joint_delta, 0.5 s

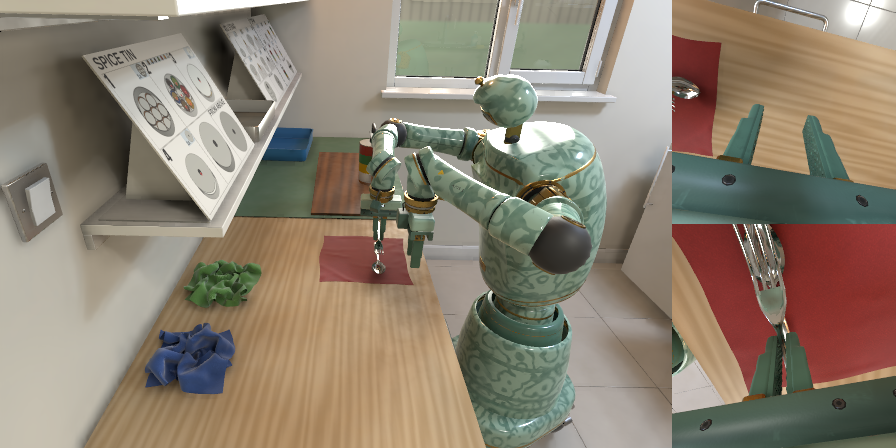R joints 116 5 -93 91 -116 106 -36, 496 45 73, 0 -1 -100, 100 -4 0, 6. L joints 145 67 -107 123 151 -119 96, 442 297 164, 0 0 -100, 0 100 0, 40. Torso joints 153. Base. Camera 615 1111 676, 0 -88 -47, -100 -1 2

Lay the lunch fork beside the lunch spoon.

R468484483491482464499494 B500500500
